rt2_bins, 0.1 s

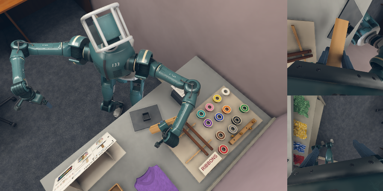R 432 -318 222, 0 0 -100, 0 -100 0, 110. L 351 414 156, -53 -23 -82, -49 -70 52, 37. Base. Camera 675 393 1274, -39 -12 -91, -26 96 -1

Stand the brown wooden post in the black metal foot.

0 128 128 128 128 128 128 0 125 123 129 134 136 139 192 128 128 128
